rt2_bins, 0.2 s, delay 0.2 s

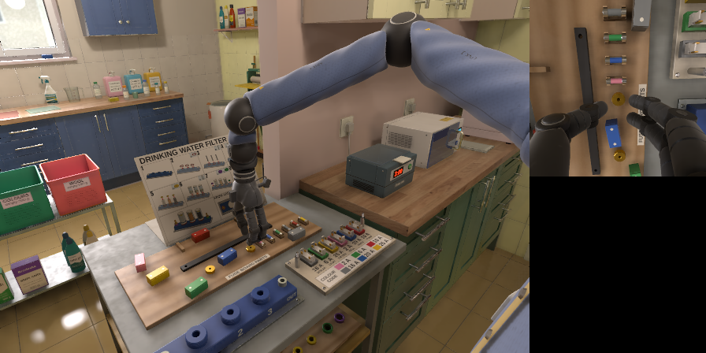R 778 -96 62, -1 -1 -100, -100 3 1, 30, tips 0 -27 177, 15 26 178, -15 25 178. Base. Camera 107 311 596, 75 -52 -41, -59 -81 -4

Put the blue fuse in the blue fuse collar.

0 128 128 121 128 128 128 203 128 128 128 128 128 128 128 128 128 128 128 128
